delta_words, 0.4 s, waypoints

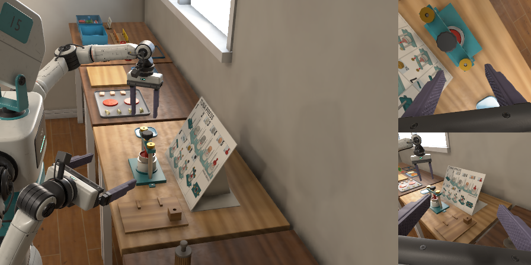R -184 670 1058, 43 23 87, 85 21 -48, 128. L -162 833 1756, 0 100 -1, -98 0 20, 77. Base. Camera 1926, 3 46 89, 100 -6 0

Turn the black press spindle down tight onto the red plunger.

R right 0 L left 17 up 15 away 59 ccw 27 open 3 B500500500
